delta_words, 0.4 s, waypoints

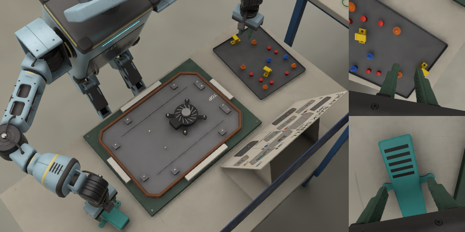R -276 1403 415, 0 100 0, 58 0 82, 70. L 245 1300 1092, 1 100 0, -79 1 61, 28. Base. Camera 1438, -2 87 49, 100 3 0

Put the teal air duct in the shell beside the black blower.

R down 20 away 1 tipaway 0 close 37 B500500500
